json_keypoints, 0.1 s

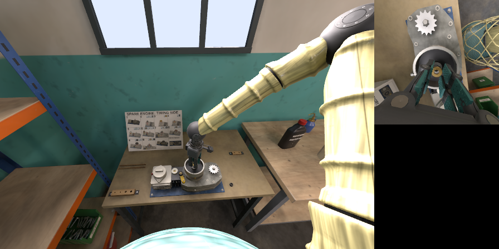R 548 -78 989, 2 1 -100, -86 52 -1, 22. Camera 136 -7 1575, 79 -6 -61, -7 -100 0
{"arm": {"points": [546.0, -78.7, 1109.2, 566.1, -89.0, 989.5, 529.9, -67.1, 989.0]}}

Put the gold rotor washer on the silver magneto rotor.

{"arm": {"points": [547.3, -78.8, 1106.0, 557.8, -83.4, 986.1, 540.7, -73.1, 985.9]}}
